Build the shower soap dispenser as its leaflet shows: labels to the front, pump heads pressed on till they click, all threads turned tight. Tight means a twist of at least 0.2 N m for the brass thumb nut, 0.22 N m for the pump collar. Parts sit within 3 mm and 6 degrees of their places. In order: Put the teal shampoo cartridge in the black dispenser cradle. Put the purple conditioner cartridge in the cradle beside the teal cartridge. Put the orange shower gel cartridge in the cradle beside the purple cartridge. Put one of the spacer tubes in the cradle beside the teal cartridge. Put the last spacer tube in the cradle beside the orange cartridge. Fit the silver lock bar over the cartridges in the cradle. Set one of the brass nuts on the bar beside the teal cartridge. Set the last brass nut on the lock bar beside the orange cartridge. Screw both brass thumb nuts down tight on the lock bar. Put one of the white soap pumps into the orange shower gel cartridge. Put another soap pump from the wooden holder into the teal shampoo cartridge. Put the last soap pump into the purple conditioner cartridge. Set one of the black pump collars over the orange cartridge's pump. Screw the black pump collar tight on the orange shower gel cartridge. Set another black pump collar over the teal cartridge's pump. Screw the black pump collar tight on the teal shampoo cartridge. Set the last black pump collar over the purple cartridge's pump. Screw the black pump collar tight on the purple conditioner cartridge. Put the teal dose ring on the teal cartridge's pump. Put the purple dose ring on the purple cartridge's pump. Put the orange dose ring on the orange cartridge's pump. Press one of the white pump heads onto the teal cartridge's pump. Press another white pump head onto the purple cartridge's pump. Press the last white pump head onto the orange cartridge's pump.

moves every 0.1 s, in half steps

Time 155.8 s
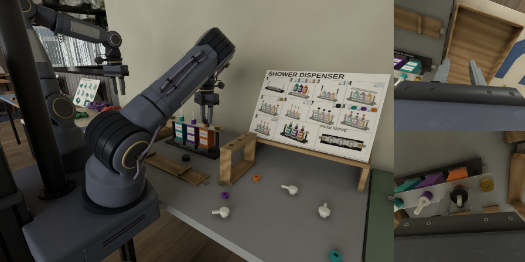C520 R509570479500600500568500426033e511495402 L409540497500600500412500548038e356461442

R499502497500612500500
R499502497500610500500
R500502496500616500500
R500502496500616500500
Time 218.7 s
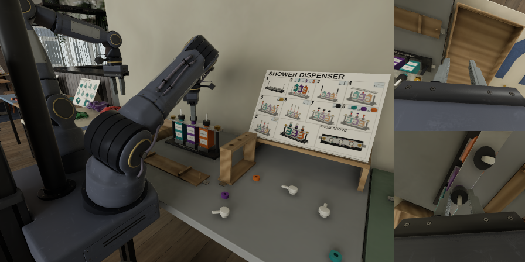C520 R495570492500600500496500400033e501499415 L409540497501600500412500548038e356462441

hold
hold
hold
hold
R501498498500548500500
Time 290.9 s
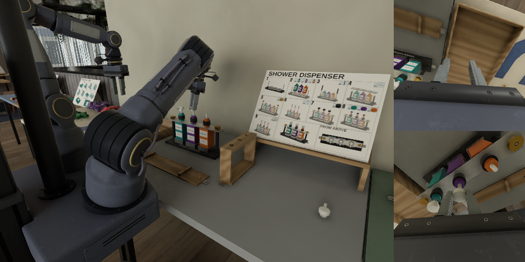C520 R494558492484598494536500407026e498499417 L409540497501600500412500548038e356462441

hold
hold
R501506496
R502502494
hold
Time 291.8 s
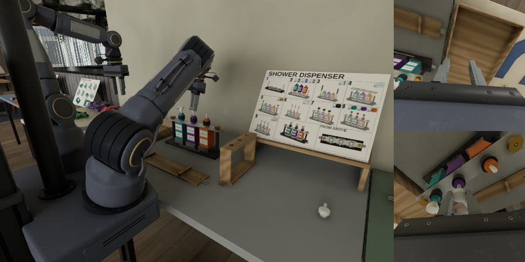C520 R494559491484598493535500406026e498499417 L409540497501600500412500548038e356462441

hold
hold
R499512497
R498520499
R498524499
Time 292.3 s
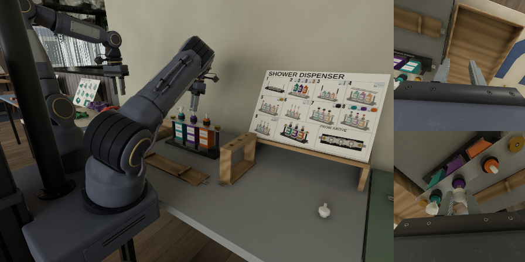C520 R494560491484598494535500406026e498499417 L409540497501600500412500548038e356462442

R498524499
R499518497
hold
hold
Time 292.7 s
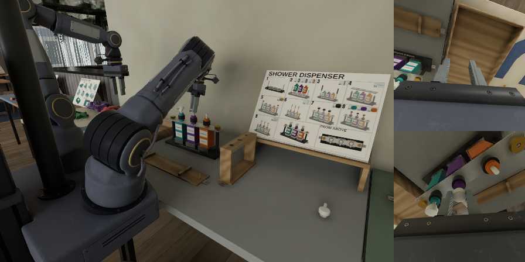C520 R494561491484598494535500406026e499499417 L409540497501600500412500548038e356462442

R499506497
R499496497
R498494499
hold
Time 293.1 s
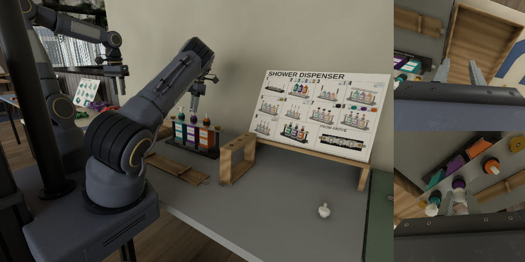C520 R494561491484598493536499407026e498499417 L409540497500600500412500548038e356462442

hold
hold
R498496499502500501515
R498498499
hold
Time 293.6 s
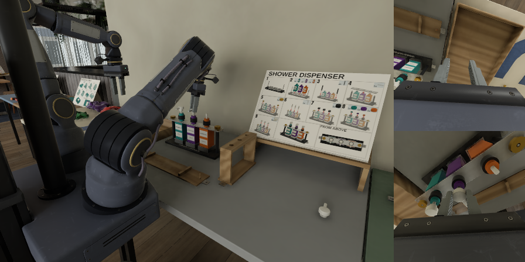C520 R494561491484598493535499407026e498499417 L409540497501600500412500548038e356462441

hold
hold
R499500497
hold
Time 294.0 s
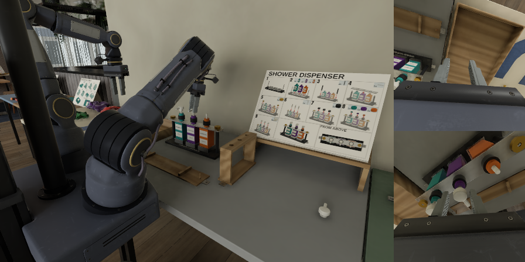C520 R494561492484598493536500407041e498499417 L409540497501600500412500548038e356462441

hold
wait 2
R501498496
R502498494
hold
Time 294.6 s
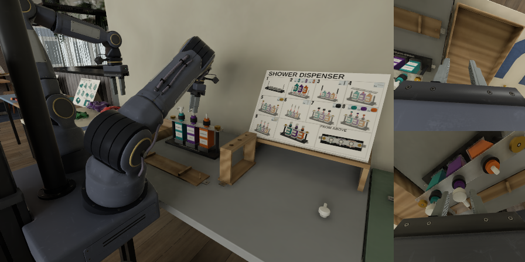C520 R494561491484598493536500407041e499499417 L409540497501600500412500548038e356462441

hold
hold
R501466496500502500500
R506432489500510500500
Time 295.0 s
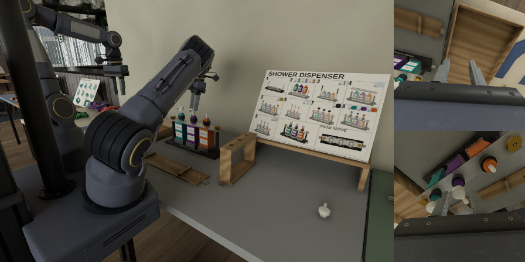C520 R494558491483598493535500406041e498498417 L409540497500600500412500548038e356462441

R520420469501528498500
R542430445501546496500
R558460426501552496500
R563490417499554497500
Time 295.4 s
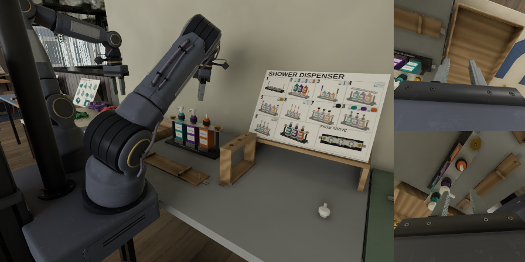C520 R502545481485599499506500400041e502487404 L409540497501600500412500548038e356462441

R567512414499554497500e534464410
R567522412499554497500
R565528413499554497500
R563530417499552497500
